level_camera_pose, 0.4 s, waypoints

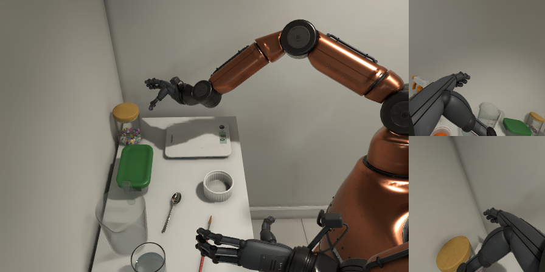R -189 682 931, -91 37 -18, -20 0 98, 81, tips 13 -31 89, 18 110 90, 3 110 91, -11 111 88. L 53 537 358, -42 28 86, 90 24 36, 81, tips 12 31 89, 18 -110 90, 3 -110 91, -11 -111 87. Camera 851, 0 68 74, 100 0 0
R453670483409537482480500598081t500500500i500500500m500500500r500500500 L513634340458528586590524536081t500500500i500500500m500500500r500500500

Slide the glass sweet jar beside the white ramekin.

R453689483 L513653340t500499500i500500499r500500501
